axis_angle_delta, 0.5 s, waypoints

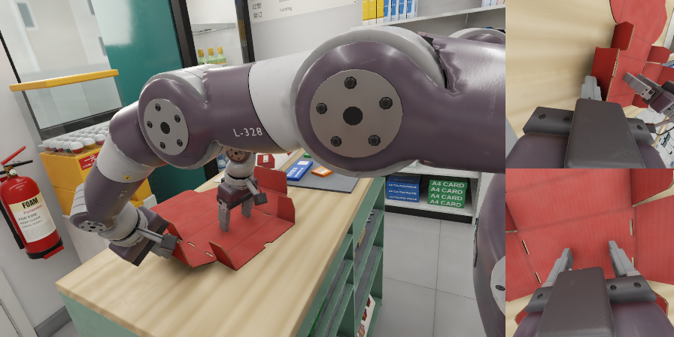R 668 -2 19, 31 -1 -95, -2 -100 0, 70. L 664 211 55, 30 -49 -82, -3 -86 51, 0. Base. Camera 117 446 432, 67 -65 -37, -73 -67 -14

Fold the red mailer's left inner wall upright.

right position: -0.1 0.0 -0.4; rotation: -0.20 0.90 -0.38 0.1; gripper: 7.0
left position: 0.0 -6.7 2.6; rotation: 0.94 0.33 -0.12 22.0
base: 0.0 0.0 0.0
